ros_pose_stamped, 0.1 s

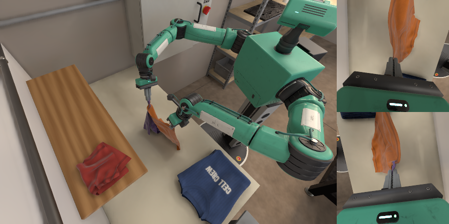R 708 -107 1087, 6 41 -91, 93 31 21, 3. L 637 107 1090, 26 -13 -96, -93 -30 -21, 2. Base. Camera 818 473 1776, -22 -54 -81, -95 31 5
right_pose: {position: {x: 0.7077, y: -0.1074, z: 1.0867}, orientation: {x: -0.555, y: -0.804, z: -0.193, w: 0.094}}
right_gripper: {position: 0.0025}
left_pose: {position: {x: 0.6372, y: 0.1074, z: 1.0902}, orientation: {x: -0.794, y: 0.590, z: -0.147, w: 0.024}}
left_gripper: {position: 0.0019}
base: {forward: 0.0000, left: 0.0000, turn_left: 0.000}

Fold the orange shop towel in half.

right_pose: {position: {x: 0.7070, y: -0.1076, z: 1.0872}, orientation: {x: -0.555, y: -0.804, z: -0.193, w: 0.094}}
right_gripper: {position: 0.0005}
left_pose: {position: {x: 0.6371, y: 0.1075, z: 1.0908}, orientation: {x: -0.794, y: 0.590, z: -0.147, w: 0.024}}
left_gripper: {position: 0.0000}
base: {forward: 0.0001, left: -0.0001, turn_left: 0.000}
